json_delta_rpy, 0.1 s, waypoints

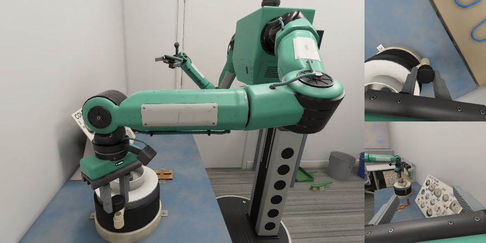R 514 -222 432, 44 89 -8, 88 -42 21, 110. L 586 589 160, 0 0 -100, 67 74 0, 31. Base. Camera 466 941 471, -5 -95 -32, -100 4 4

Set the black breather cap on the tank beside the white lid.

{"right": {"position": {"x": -0.2, "y": -0.5, "z": 0.1}, "rotation": {"roll": 0.1, "pitch": -0.1, "yaw": 0.0}}, "left": {"position": {"x": 0.0, "y": 0.0, "z": -20.0}, "grip": 0.23}}
